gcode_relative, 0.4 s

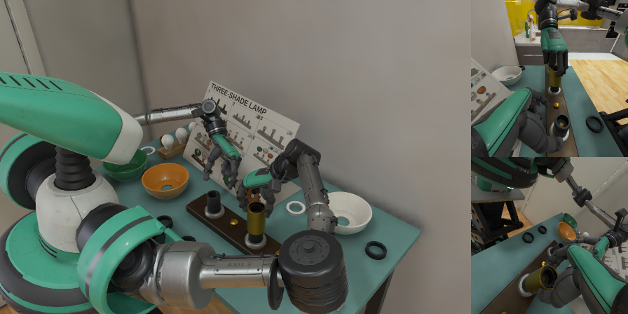R 414 -155 143, -1 0 -100, -26 97 0, 42, tips 16 15 124, 24 72 125, 6 72 125, -10 43 56, -22 42 51. L 445 19 122, -59 -16 -79, -26 97 0, 45, tips 15 -6 124, 15 -87 126, 6 -44 74, -10 -40 66, -21 -39 60. Base. Camera -140 -652 823, 57 59 -57, 71 -70 -1

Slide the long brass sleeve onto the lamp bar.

T1 G91 G1 X0.5 Y0.1 Z-31.3 A0.0 B0.0 C0.0 S27.2
T2 G91 G1 X0.0 Y0.0 Z0.0 A0.0 B0.0 C0.0 S44.8
